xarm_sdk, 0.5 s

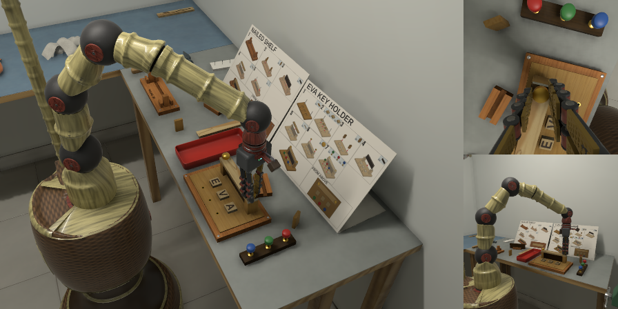R 464 -336 116, 0 0 -100, -96 -29 0, 24. Base. Camera 44 -1112 1073, 30 67 -68, 91 -42 0
arm.set_servo_cartesian([463.9, -336.1, 116.5, -179.8, 0.0, -73.1])
arm.set_gripper_position(156)
base.move(0.0, 0.0, 0.0)

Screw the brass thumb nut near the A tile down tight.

arm.set_servo_cartesian([463.8, -336.1, 115.7, -180.0, -0.1, -141.2])
arm.set_gripper_position(0)
